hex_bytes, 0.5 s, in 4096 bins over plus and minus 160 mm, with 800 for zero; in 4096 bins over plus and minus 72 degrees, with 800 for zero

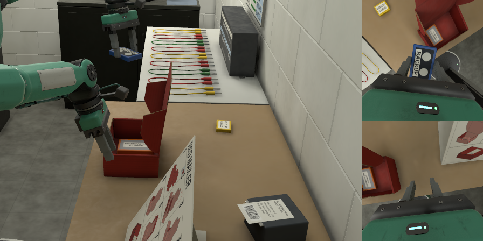R -154 610 1068, 34 94 -1, 1 -1 -100, 40. L -156 490 1494, 18 97 -17, -69 0 -73, 59. Base. Camera 773, 2 44 90, 100 -4 0

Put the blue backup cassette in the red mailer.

7FE8057FF800800800A2ECDABFD9448B68065807C3800800800
